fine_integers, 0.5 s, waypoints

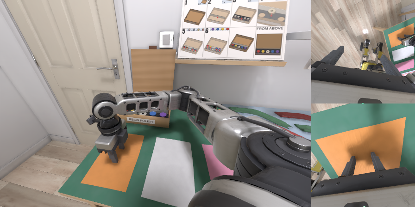R 386 -121 13, 0 0 -100, 64 -77 0, 46. L 329 234 379, 0 0 -100, 0 -100 0, 110. Base. Head -42 30. Camera 107 -60 373, 64 -58 -50, -67 -74 0
38619,-12145,1309,29570,10605,-5,4560,32852,23376,37862,31410,23,20,11000,0,0,0,-7334,5232

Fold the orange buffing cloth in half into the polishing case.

38602,-12155,1046,29601,10504,34,3704,32904,23356,37854,31413,17,5,11000,14,-1,0,-7330,5230
